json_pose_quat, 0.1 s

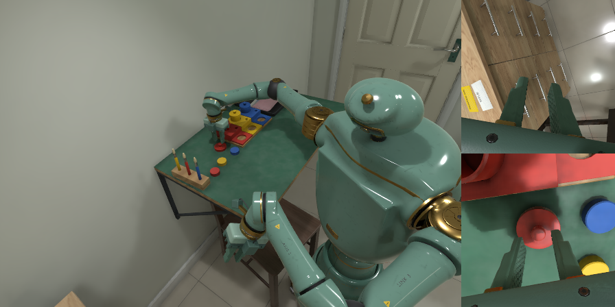R 337 -614 1004, 0 0 -100, -58 82 0, 32. L 516 6 1068, 50 -6 -86, -86 11 -50, 25. Base. Camera 590 390 1782, -22 -73 -65, -92 38 -12
{"right": {"position": [0.337, -0.614, 1.004], "rotation": [0.002, -0.303, 0.953, 0.000], "gripper": 0.032}, "left": {"position": [0.516, 0.006, 1.068], "rotation": [0.172, -0.638, 0.724, -0.195], "gripper": 0.025}, "base": [0.000, 0.000, 0.000]}

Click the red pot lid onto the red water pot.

{"right": {"position": [0.337, -0.614, 1.000], "rotation": [0.004, -0.304, 0.953, 0.000]}}
